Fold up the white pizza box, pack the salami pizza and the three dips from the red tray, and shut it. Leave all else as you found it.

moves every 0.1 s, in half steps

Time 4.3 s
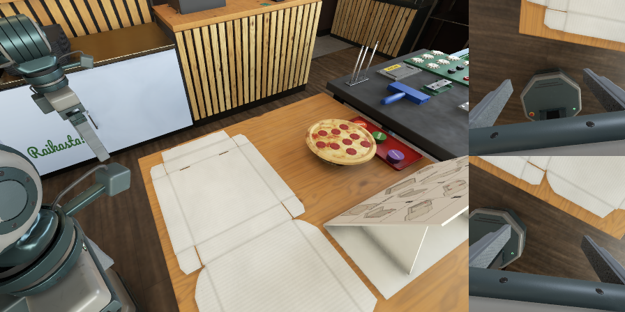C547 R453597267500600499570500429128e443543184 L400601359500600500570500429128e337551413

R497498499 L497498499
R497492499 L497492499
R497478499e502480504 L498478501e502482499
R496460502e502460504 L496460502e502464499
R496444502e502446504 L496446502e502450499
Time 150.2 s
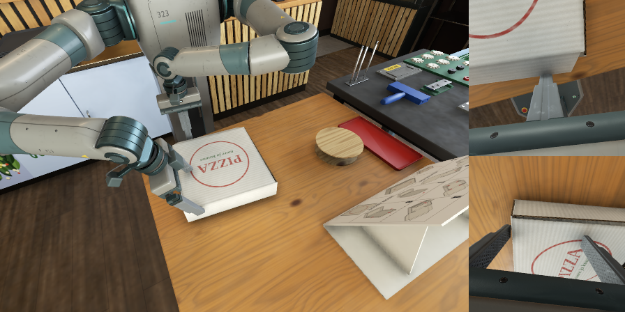C547 R465631341528593524468485594128e363561341 L451635401500600499405500469000e535559395

hold
L503534503
hold
hold
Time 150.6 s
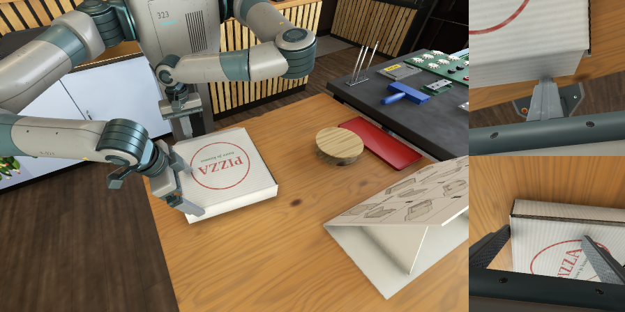C547 R465632340528593525468485594128e363561341 L451640402500600500405500469000e535563396

hold
hold
hold
hold
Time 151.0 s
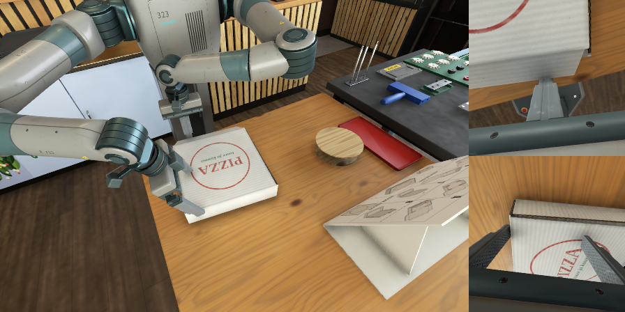C547 R465631340528593524469485594128e363561341 L451640402500600500405500469000e535562396

R501490506508502503500 L503496492490500498500
R501482506516502506500 L506490484482500494500
R502480506523502508500 L509480476475500491500
R502482506523500508500 L511468474472500490500
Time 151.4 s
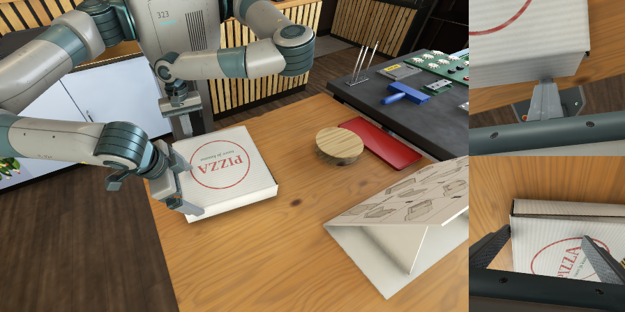C547 R465629340525591531470476593128e365561340 L452638400503600491405500469000e533560395

R502484504523500508500 L509458476475500491500
R500486504520498507500 L508452479480500493500
L508458477
L508468473
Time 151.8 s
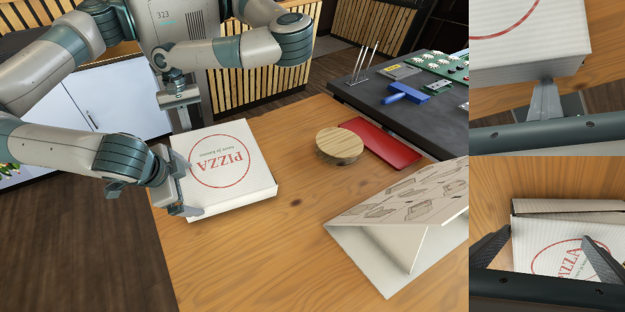C547 R465628339523589540471467590128e369561339 L453632397506598481405500469000e531553394

L509482470501498502500
R501496508500500500500 L509490470505498502500
L507494475
L504494485
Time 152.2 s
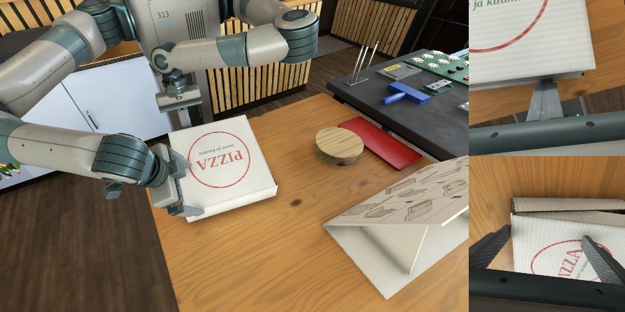C547 R465627340522589541471466589128e369561339 L455631392506599484405500469000e534552395

hold
hold
L501496497498500501500
hold
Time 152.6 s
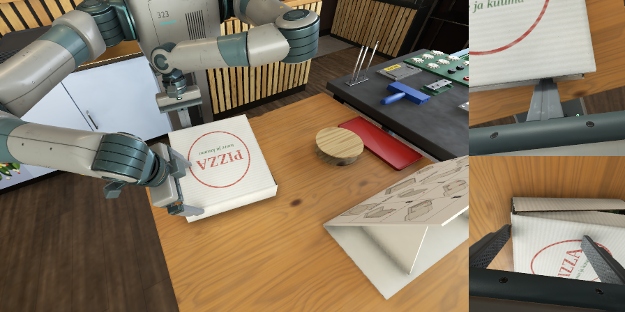C547 R465627340522589541471466589128e369561339 L455630392506599484405500469000e534552395

R501504508495502498500 L501496502
R499510513484502494500 L502496506500502500500
R498514516477504492500 L503496507500504500500
R497518514473502492500 L502494506
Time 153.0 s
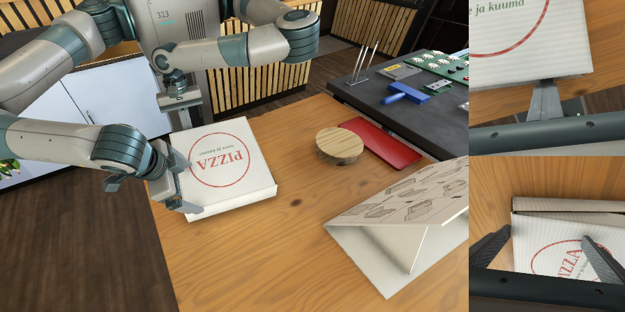C547 R464628341525591534471474592128e366561340 L455631393505599484405500470000e535552395

R498520512473502492500 L499492509
R501522508475500493500 L495486519503500501500
R501520506477500492500 L491482530508500503500
R499514509480500493500 L490480537512500503500
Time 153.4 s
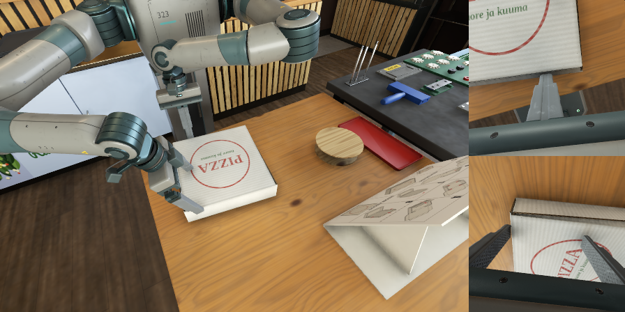C547 R464631341529593521471488595128e362561341 L454629396504599487404500470000e535552395

R499510507485500496500 L490482537512500503500
hold
hold
hold
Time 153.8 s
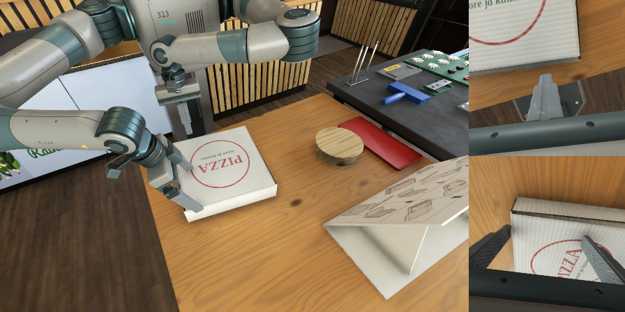C547 R464630342530594518471491595128e360561341 L453627400503600492404500470000e534552395

hold
hold
R501506502505500502500
R502500499513502505500
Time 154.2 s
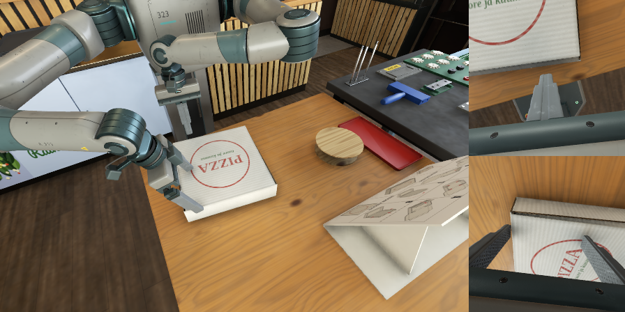C547 R464630342529593520471488595128e360561341 L453628400503600492404501470000e534552395

R502498499513502505500
hold
R501498502497500499500
R500502504490500498500
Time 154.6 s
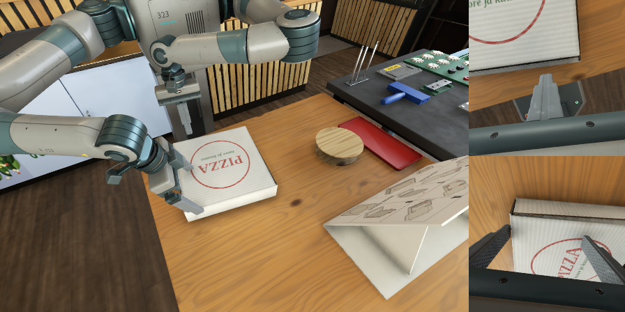C547 R464631341528593523472485595128e362561341 L453627399503600492404501470000e534552395

R500506504485500496500e486496504
R500506504485500496500
R500508504488500497500
hold
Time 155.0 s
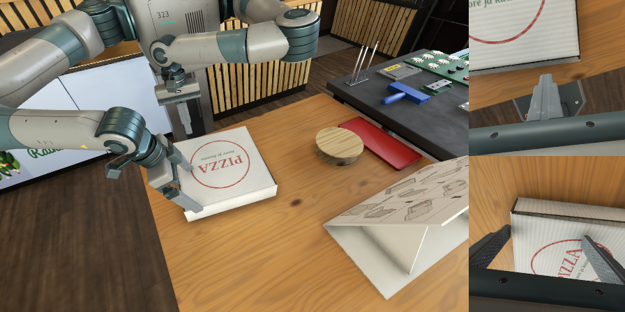C547 R464630341531594517472492595128e360560341 L453627400503600492404501471000e534552395

hold
hold
hold
R501510502500500500500 L486506488490500498500
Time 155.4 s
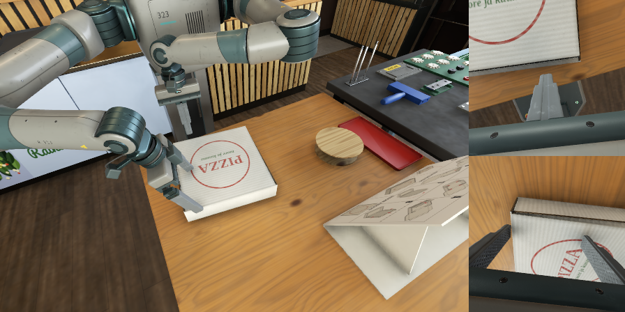C547 R464630341530594518472491595128e360560341 L453628399503600492404500470000e534552395

R501506502505500502500 L472514475482500494500
R500502500508500503500 L468520466480500493500
R502498499511500504500 L477518466483500496500
R502494499511500504500 L489512474
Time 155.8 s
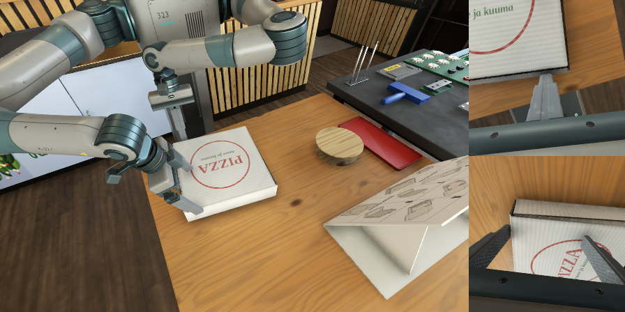C547 R464631341528593524472484595128e362561341 L448631394506598482405501470000e527552393

R503490501510500502500 L498506481
R503490501510500502500 L504500485497500499500
R503490501510498502500 L504498485
hold
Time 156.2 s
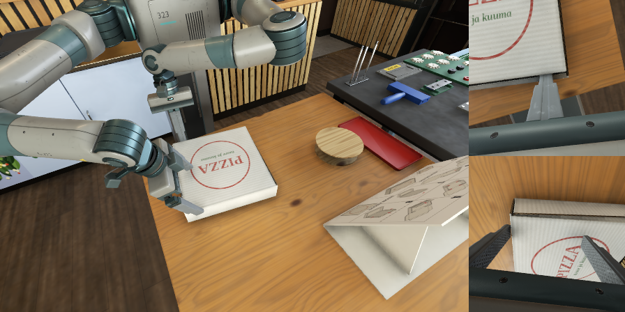C547 R465630340527592529472479594128e364561340 L448631391506598481404501471000e527552393

hold
hold
R499496507
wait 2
R498494505509500505500 L504488494
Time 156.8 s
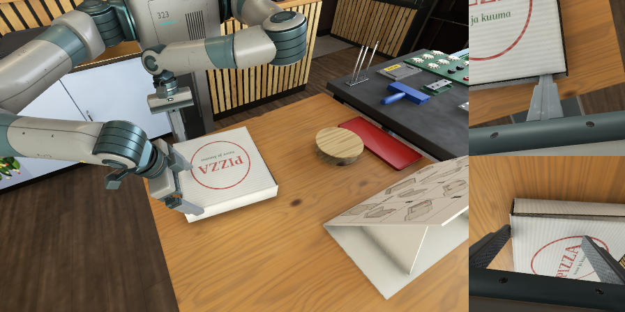C547 R465629340527592529471478593128e364561340 L448631391506598481404501471000e527552393

R500490504516500506500 L505478491
R502486504523500508500 L506464489
R502486504525500507500 L508458488
R502486504525500507500 L507452486
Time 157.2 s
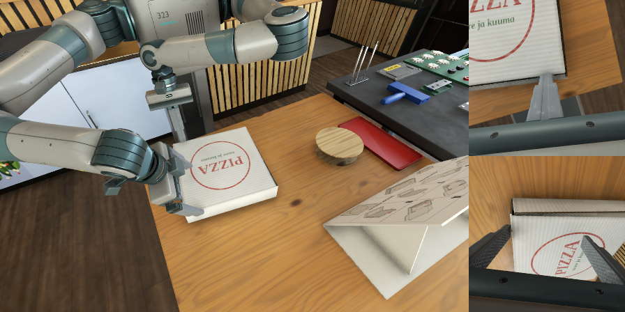C547 R465628340524589539472468591128e368561339 L449627389506598481405501470000e528549393

R502486499523500508500 L505450491
R502486499521500508500 L503450492
R502488499520500507500 L504452494
R502490499 L498466512
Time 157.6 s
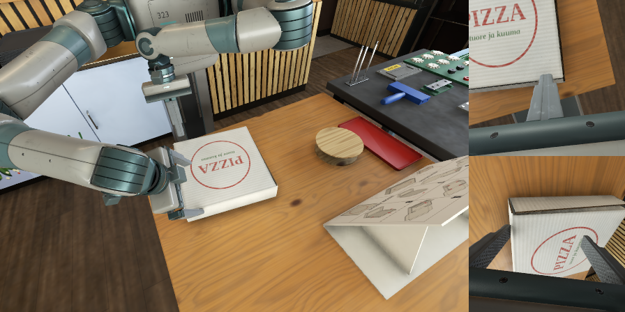C547 R465626339520585549474457586128e373562338 L450620388507598481405500470000e529543393

R503494501507500501500 L491480534
R501496502503500501500 L485492552
R501496502503500501500 L482498560498500501500
R501492497511500504500 L482504560497500499500
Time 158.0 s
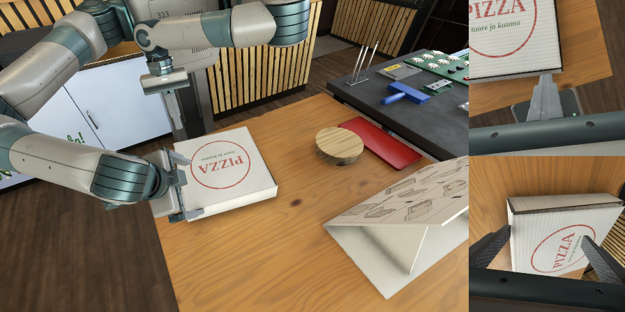C547 R465625339519582553474452584128e374563338 L448616394506598480404500470000e526542393

R504488494520500507500 L485506556497500499500
R504486489528500510500 L491506541
R505484487533500510500 L497502523
R507484486533500510500 L499500509500500500500
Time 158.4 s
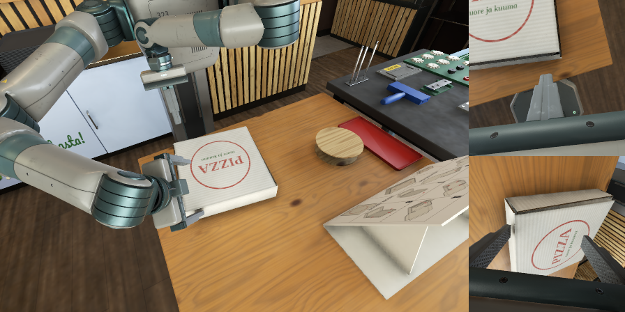C547 R465624338517576562476442578128e382564337 L446617401507597479404500470000e521542392

R507484486530500509500e570510496
R505488491520500507500
hold
hold
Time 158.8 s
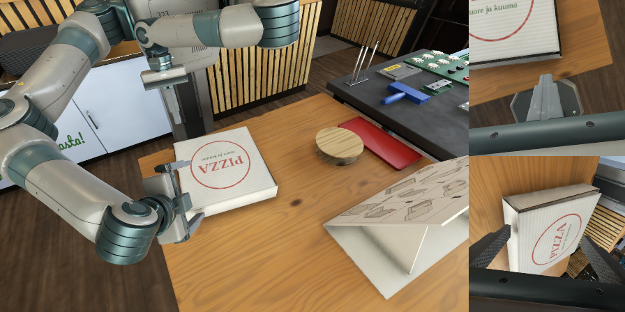C547 R466622335513566574480429567128e390565336 L446617401507598479404500471000e521542392

hold
hold
R501500506 L505524491497500499500
R498502510498500501500 L509548481496502500500
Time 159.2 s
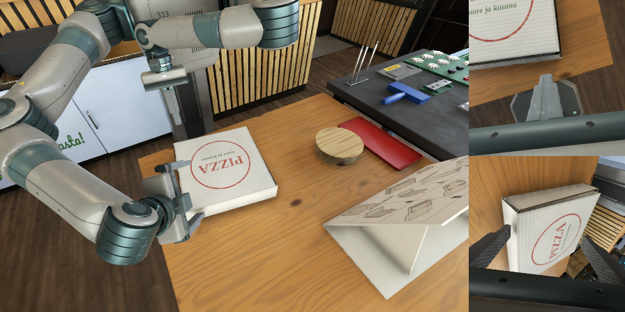C547 R466622335513566574480428567128e390565336 L446619400507597478404501471000e521542392

R497504512496502500500 L512566473495502498500
R496504511 L513564470495502498500
R498502510 L513552468
L512534471
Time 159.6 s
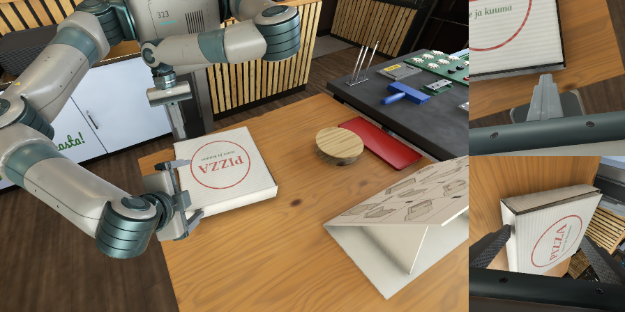C547 R466623336514567573480430568128e387565336 L448630395508597476404501472000e522549392

L511518474498500501500
L509506476
L507500480
L507498480
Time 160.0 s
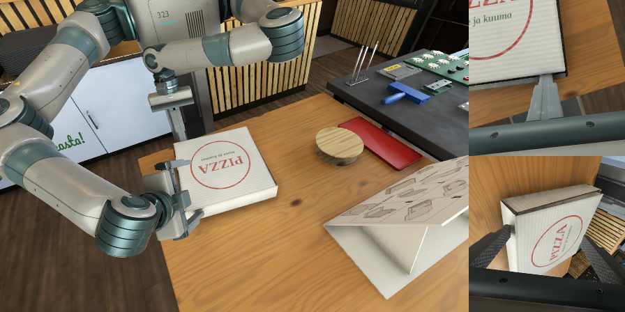C547 R466623336514568572480430569128e387565336 L449631392507597476404500472000e525550392

R500498504 L507496482
L506490484
R500498511503498501500 L505486487
R498498512 L504484489
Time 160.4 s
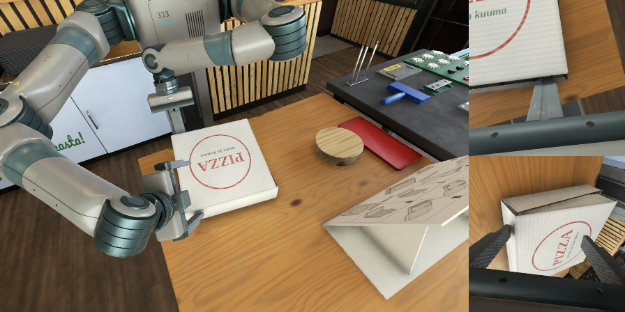C547 R466623336514568572480431570128e387565336 L449630389507597477404501472000e526549393

L503488497
hold
hold
hold
R502496504 L499494513
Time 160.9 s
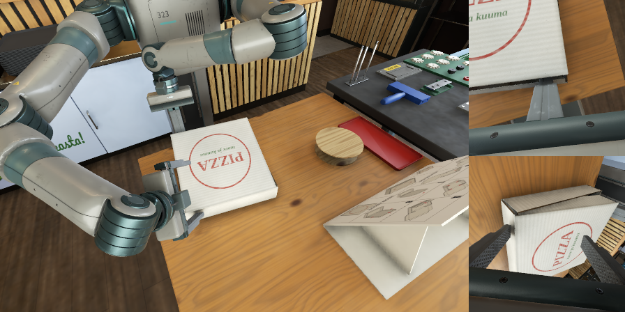C547 R466623336514568572480431570128e387565336 L449629389508597476404501472000e526548393

R503496501505500502500 L496488526
R503496497 L492486538497502499500
R502496495505502502500 L490486543496502500500
R503496492504502500500 L488488549495502498500
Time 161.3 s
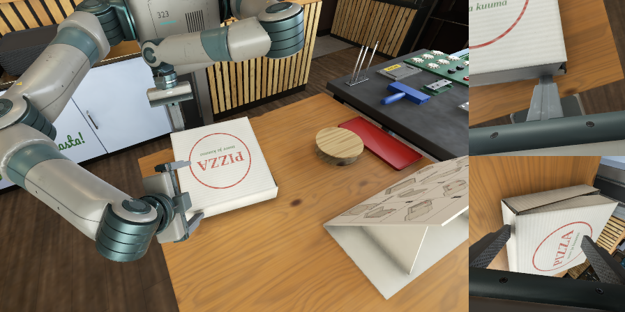C547 R466623335513567573480430568128e389566336 L449628393508597475404500472000e524547392

R503496492504502500500 L487488547495500498500
L491490534496500500500
L495494519
hold
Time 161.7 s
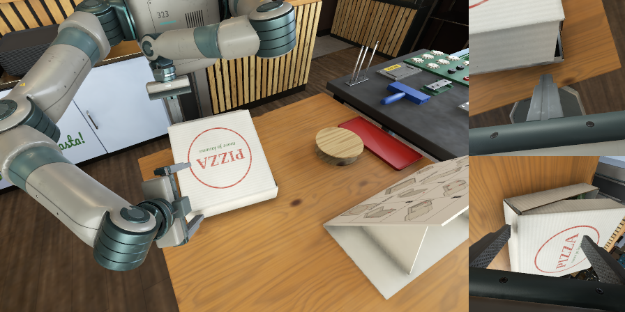C547 R466622334514565575481428567128e390566336 L447626400508596472404500472000e519546391

hold
hold
L519500498495500498530
L536500493488500497540
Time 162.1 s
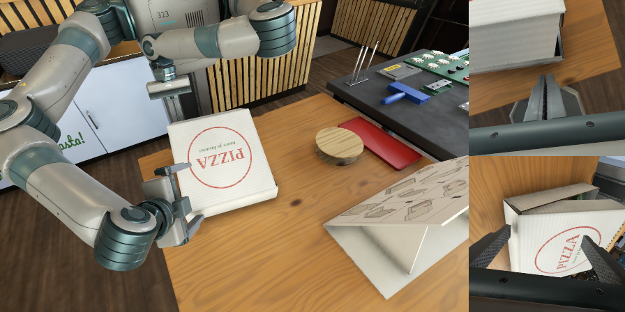C547 R466622334514565575481428567128e391566336 L447626400508596472404500472018e520546391

L549502488482500494540
L553502486481500495540
L553502486480500493533
L553500486480500493540
